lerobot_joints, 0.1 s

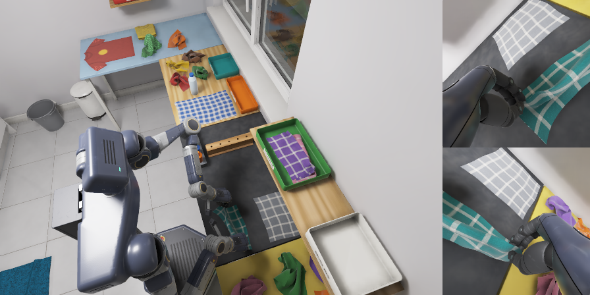R joints 84 39 -120 117 9 -68 46, 392 -164 99, -3 1 -100, 100 6 -3, 0, tips 16 43 123, 24 55 125, 6 54 124, -10 43 56, -22 42 51. L joints 26 68 -121 109 20 -74 101, 389 39 98, -4 0 -100, -99 9 4, 0, tips 17 -45 121, 24 -57 125, 6 -54 124, -10 -43 56, -22 -42 51. Torso joints 660. Base. Camera 294 -445 1338, 13 55 -82, 95 -30 -6
{"right_j1.pos": 84.0, "right_j2.pos": 39.0, "right_j3.pos": -120.4, "right_j4.pos": 116.9, "right_j5.pos": 8.5, "right_j6.pos": -67.8, "right_j7.pos": 46.3, "right_grip.pos": 0, "right_thumb_x.pos": 16.1, "right_thumb_y.pos": 43.2, "right_thumb_z.pos": 122.6, "right_index_x.pos": 23.6, "right_index_y.pos": 55.5, "right_index_z.pos": 125.1, "right_middle_x.pos": 5.9, "right_middle_y.pos": 54.2, "right_middle_z.pos": 123.9, "right_ring_x.pos": -10.1, "right_ring_y.pos": 43.4, "right_ring_z.pos": 55.7, "right_little_x.pos": -21.8, "right_little_y.pos": 41.7, "right_little_z.pos": 50.8, "left_j1.pos": 26.1, "left_j2.pos": 67.9, "left_j3.pos": -121.0, "left_j4.pos": 109.5, "left_j5.pos": 20.4, "left_j6.pos": -74.4, "left_j7.pos": 101.1, "left_grip.pos": 0, "left_thumb_x.pos": 17.1, "left_thumb_y.pos": -45.4, "left_thumb_z.pos": 121.4, "left_index_x.pos": 24.0, "left_index_y.pos": -57.0, "left_index_z.pos": 125.2, "left_middle_x.pos": 5.6, "left_middle_y.pos": -53.9, "left_middle_z.pos": 123.8, "left_ring_x.pos": -10.1, "left_ring_y.pos": -42.6, "left_ring_z.pos": 55.7, "left_little_x.pos": -22.0, "left_little_y.pos": -41.7, "left_little_z.pos": 50.6, "t1.pos": 659.7, "forward.pos": 0.0, "left.pos": 0.0, "turn_left.pos": 0.0}

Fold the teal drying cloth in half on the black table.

{"right_j1.pos": 83.2, "right_j2.pos": 39.4, "right_j3.pos": -118.3, "right_j4.pos": 120.1, "right_j5.pos": 10.1, "right_j6.pos": -71.5, "right_j7.pos": 45.7, "right_grip.pos": 1, "right_thumb_x.pos": 17.2, "right_thumb_y.pos": 59.2, "right_thumb_z.pos": 115.5, "right_index_x.pos": 21.7, "right_index_y.pos": 46.7, "right_index_z.pos": 121.8, "right_middle_x.pos": 5.7, "right_middle_y.pos": 48.1, "right_middle_z.pos": 120.4, "right_ring_x.pos": -10.2, "right_ring_y.pos": 43.7, "right_ring_z.pos": 55.4, "right_little_x.pos": -21.3, "right_little_y.pos": 41.4, "right_little_z.pos": 50.9, "left_j1.pos": 26.4, "left_j2.pos": 69.9, "left_j3.pos": -119.0, "left_j4.pos": 112.2, "left_j5.pos": 22.9, "left_j6.pos": -76.4, "left_j7.pos": 100.3, "left_grip.pos": 0, "left_thumb_x.pos": 17.2, "left_thumb_y.pos": -57.1, "left_thumb_z.pos": 116.3, "left_index_x.pos": 21.6, "left_index_y.pos": -46.2, "left_index_z.pos": 121.1, "left_middle_x.pos": 6.0, "left_middle_y.pos": -48.0, "left_middle_z.pos": 120.1, "left_ring_x.pos": -10.7, "left_ring_y.pos": -42.2, "left_ring_z.pos": 56.2, "left_little_x.pos": -21.4, "left_little_y.pos": -41.0, "left_little_z.pos": 51.1, "t1.pos": 659.7, "forward.pos": 0.0, "left.pos": 0.2, "turn_left.pos": 0.0}
